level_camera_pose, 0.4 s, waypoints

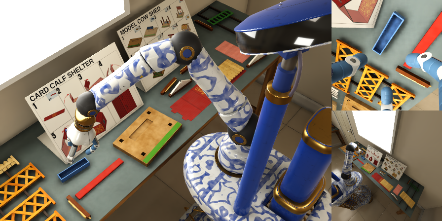R -303 1054 747, -31 95 0, 64 21 -74, 59, tips 0 -38 147, 32 19 147, -32 19 147. Base. Camera 1207, 0 75 66, 100 0 0
R424763437469595500564521426059t500500500i500500500m500500500 B500500500

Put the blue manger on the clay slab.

R415786437499600500567501426059t500501500
